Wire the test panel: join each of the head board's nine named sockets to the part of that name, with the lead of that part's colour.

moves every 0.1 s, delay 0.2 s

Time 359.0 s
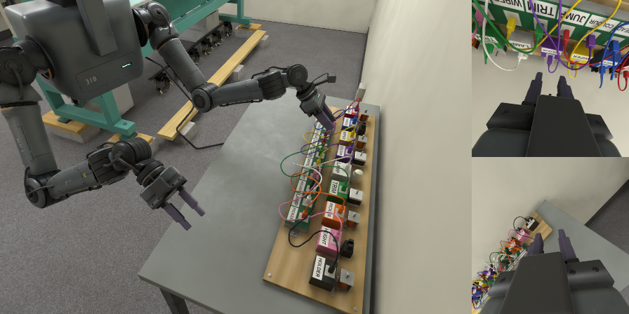C544 R478634337570545445429543444033e363656380 L579640443566570473537500593033e474643484

L469482512
L481490508
L491496503
L497499501
hold
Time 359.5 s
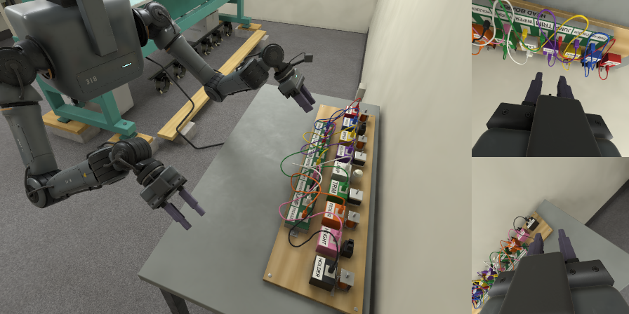C544 R478634337570545445429543444033e363656380 L564631448566570473537500593033e483644505

hold
hold
hold
hold
hold
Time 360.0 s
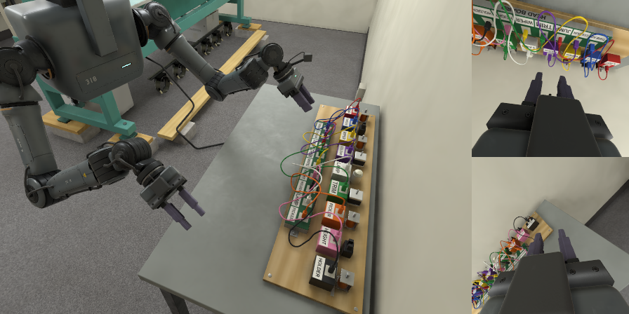C544 R478634337570545445429543444033e363656380 L564631449566571474537500593033e483644505

hold
hold
hold
hold
hold
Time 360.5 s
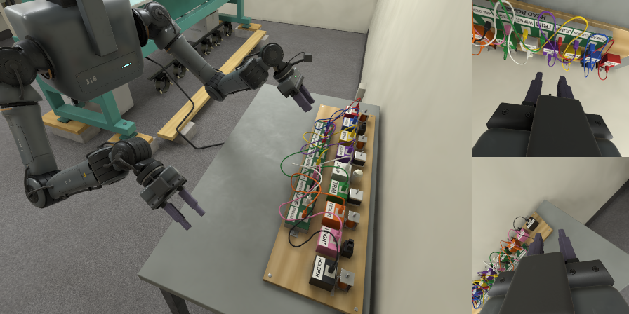C544 R478634337570545445429543444033e363656380 L564631449566571474537500593033e483644505

done
